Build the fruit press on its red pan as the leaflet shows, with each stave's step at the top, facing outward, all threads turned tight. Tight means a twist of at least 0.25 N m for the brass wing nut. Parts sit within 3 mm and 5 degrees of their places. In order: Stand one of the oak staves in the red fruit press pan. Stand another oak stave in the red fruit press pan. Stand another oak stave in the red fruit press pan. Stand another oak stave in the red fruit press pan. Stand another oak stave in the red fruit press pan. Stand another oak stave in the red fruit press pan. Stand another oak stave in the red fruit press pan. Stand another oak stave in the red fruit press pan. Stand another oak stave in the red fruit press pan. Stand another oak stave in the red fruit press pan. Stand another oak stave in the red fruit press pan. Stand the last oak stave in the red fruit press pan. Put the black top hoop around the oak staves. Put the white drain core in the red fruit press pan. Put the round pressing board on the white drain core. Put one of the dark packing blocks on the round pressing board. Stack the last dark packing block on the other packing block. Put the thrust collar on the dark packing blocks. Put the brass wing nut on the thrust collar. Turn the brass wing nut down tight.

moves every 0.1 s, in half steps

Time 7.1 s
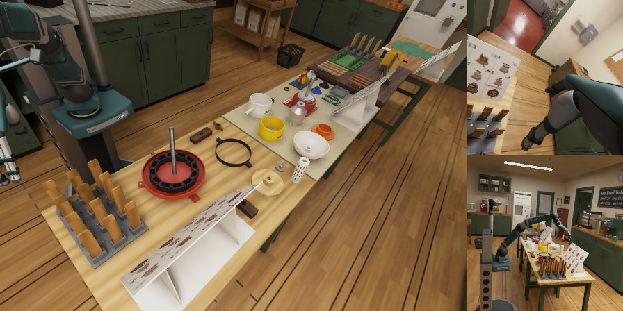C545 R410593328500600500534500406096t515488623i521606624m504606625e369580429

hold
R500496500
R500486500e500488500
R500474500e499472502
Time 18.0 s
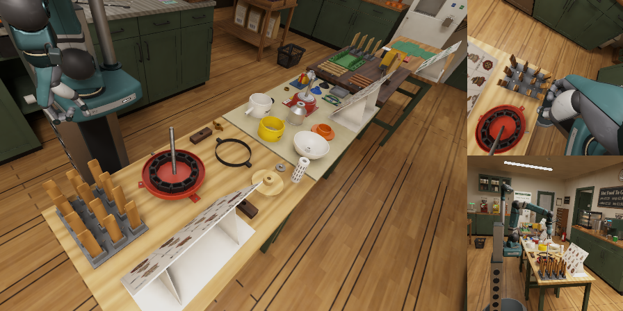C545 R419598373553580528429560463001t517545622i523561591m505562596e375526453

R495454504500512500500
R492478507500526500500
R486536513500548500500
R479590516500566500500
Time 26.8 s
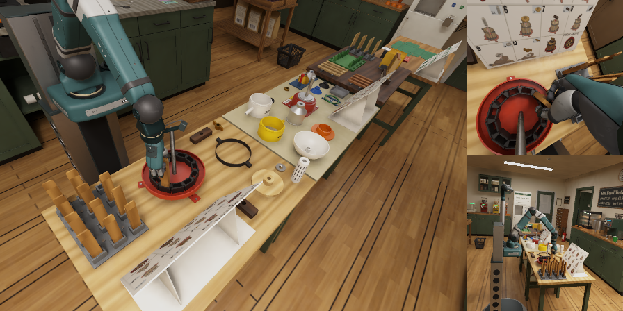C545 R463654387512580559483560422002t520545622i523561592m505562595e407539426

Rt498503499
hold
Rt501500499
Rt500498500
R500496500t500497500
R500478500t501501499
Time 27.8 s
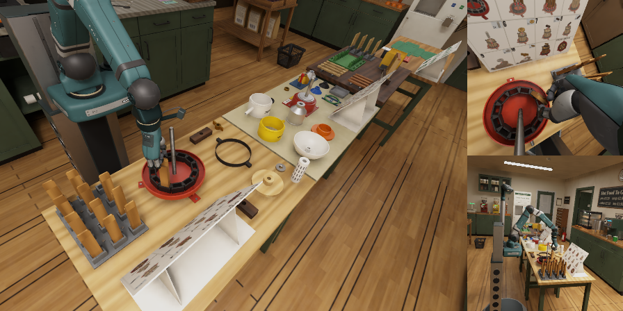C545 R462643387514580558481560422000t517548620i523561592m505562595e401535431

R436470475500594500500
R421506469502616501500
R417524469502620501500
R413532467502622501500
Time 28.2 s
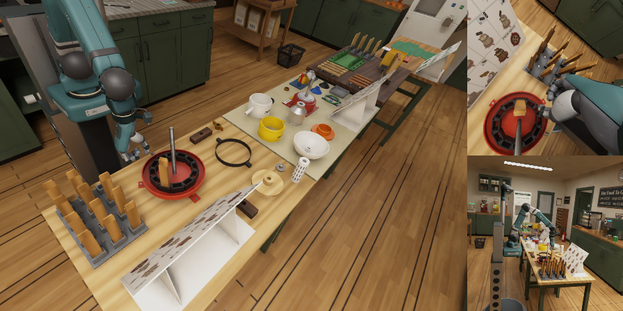C545 R449638380551580532432560457000t517549620i523561592m505562595e391531435

R412532464500622500500
R411532463500624500500
R411534466500622500500
R418536470502608501500
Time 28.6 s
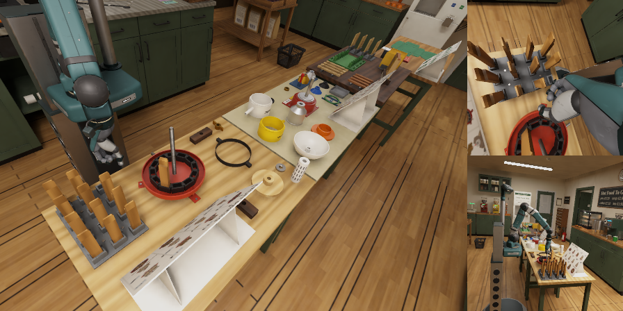C545 R431645371558580482424561523000t517549620i523561592m505562595e387530435

R433540476502588501500
R460552485500554500500
R483564493500522500500
R497560498
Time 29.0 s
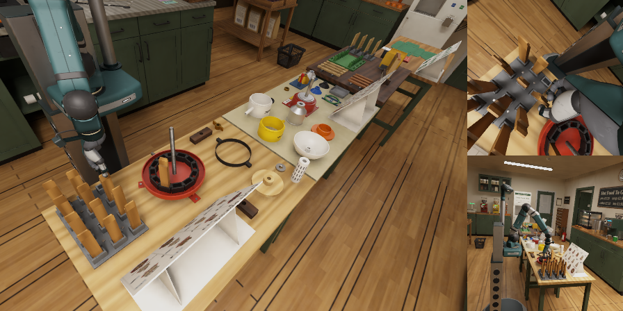C545 R421655367545580460440560553000t517549620i523561592m505562595e388532429

R500548500
R499528502500500500500
hold
hold
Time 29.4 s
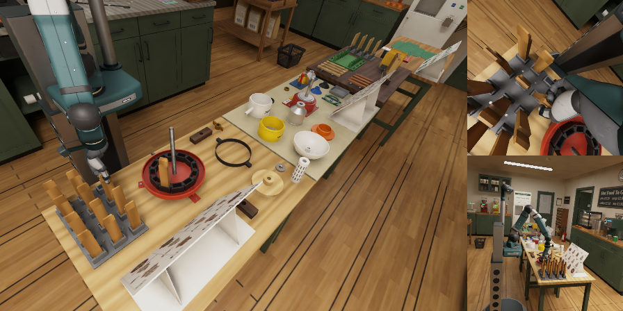C545 R421662367545580460440560553000t517549620i523561592m505562595e391534424

hold
Rt502509496
hold
Rt502509496
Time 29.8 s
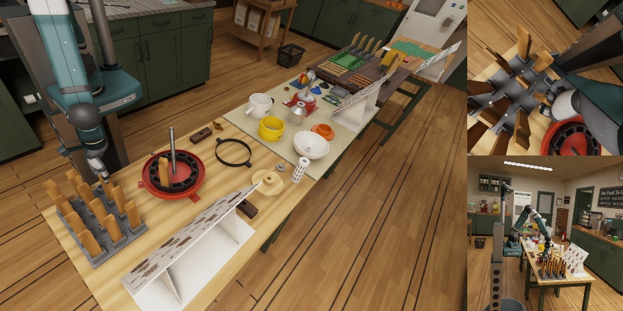C545 R421662367545580460440560553000t518553618i523561591m505563594e391534425

Rt502508496
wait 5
R500478500
R500454500
R500426500
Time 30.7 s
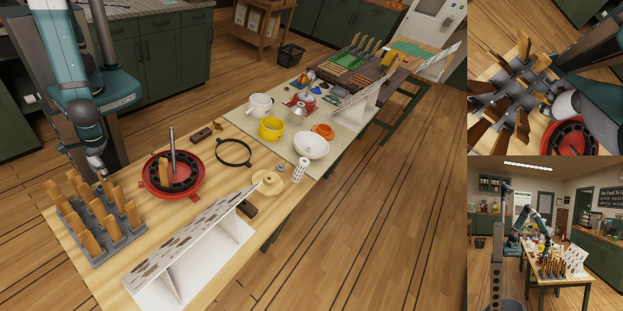C545 R421657367545580460440560553000t518554618i523562591m505563594e389533428

R500408500
R501392498
R503388499500498500500
R510386503500486500500
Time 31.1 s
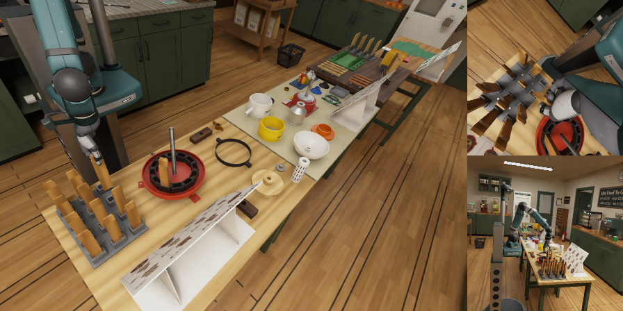C545 R421637367545580460440560553000t519554618i523562591m505563594e382528440

R524390507500470500500
R545404514500442500500
R564420520500416500500
R576442524500396500500
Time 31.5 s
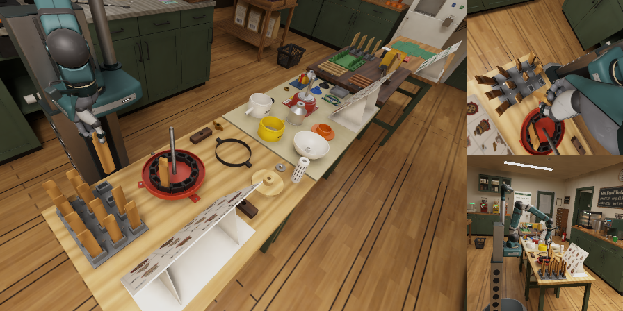C545 R430616370557580479425560527000t519554618i523562591m505563594e379527448

R581460527500390500500
R580470529500388500500
R578470528500386500500
R575470526500386500500
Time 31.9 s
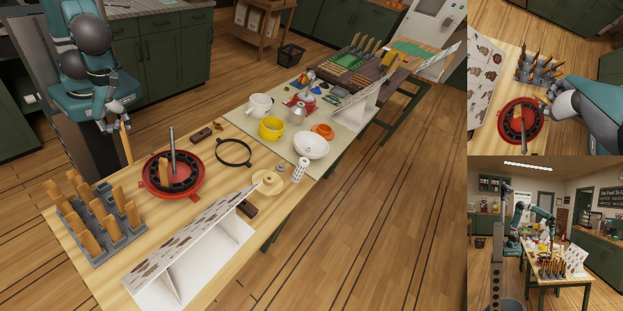C545 R446609378554580526428560466000t519554618i523562591m505563594e383527445

R576472524500388500500
R574472523500388500500
R572474523500388500500
R573484521498388499500
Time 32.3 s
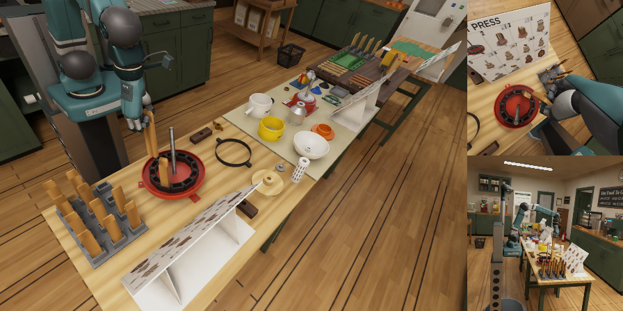C545 R460603384519580557474560425000t519554618i523562591m505563594e391530439

R573502518498392499500
R558544515500412500500
R541584509500438500500
R519608504498466499500
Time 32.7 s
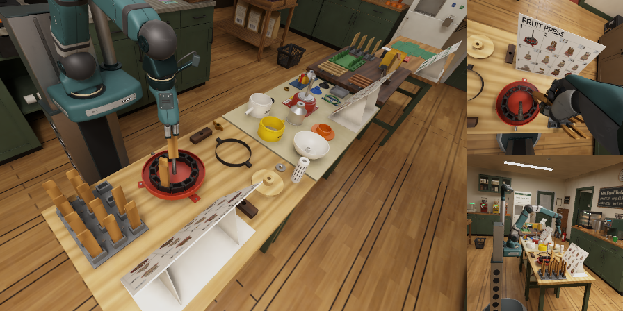C545 R470608387484579559520561423000t519554618i523562591m505563594e402534433

R506614501
R500616500
R498610499
R498590499
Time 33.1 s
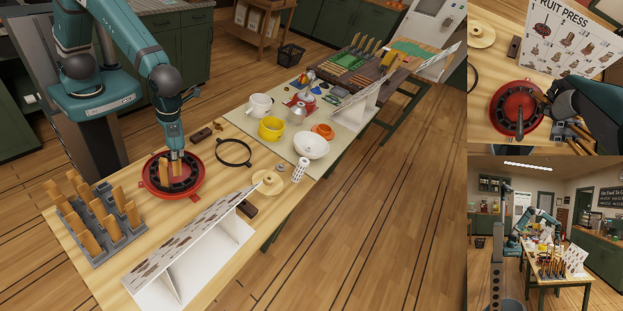C545 R471634387478580556528560425000t519554618i523562591m505563594e408538429

R498564499
R500532500
R499512502500500500500
hold
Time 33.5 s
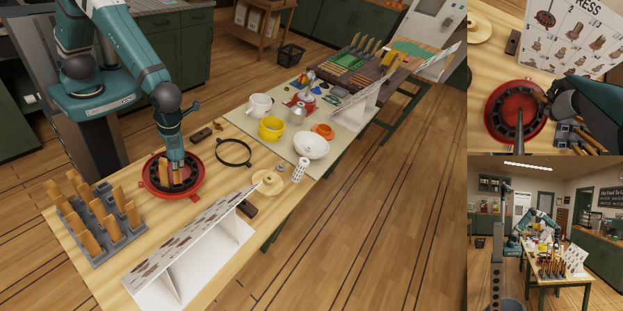C545 R471642387479580557528560425000t519554618i523562591m505563594e410540427

hold
hold
R499510497498502499500
R498520496500506500500
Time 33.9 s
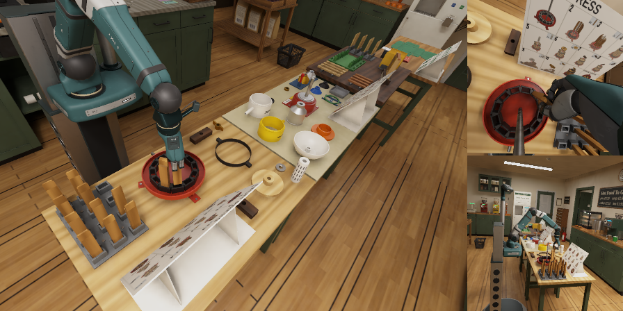C545 R471644387480580556528560425000t519554618i523562591m505563594e410540427

R499526497
R500526500500502500500
R499526502
R499526502
